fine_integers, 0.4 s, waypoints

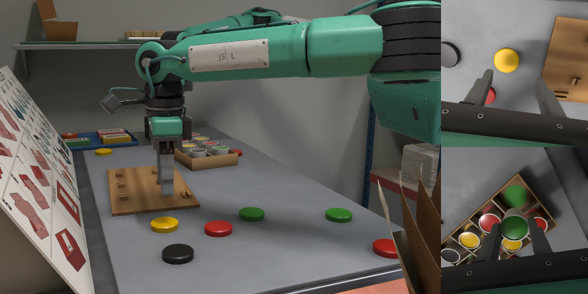R 663 -292 114, -1 0 -100, -24 -97 1, 39. L 733 243 89, 2 0 -100, 4 -100 0, 62. Base. Camera 770 993 332, -17 -96 -23, -98 18 0
66322,-29170,11394,31136,-3808,-85,3914,73303,24254,8916,31386,611,246,6223,0,0,0

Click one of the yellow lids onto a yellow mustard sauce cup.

68104,-30169,10106,31116,-3795,34,3642,73747,25919,7195,31405,611,92,6223,-3,4,3
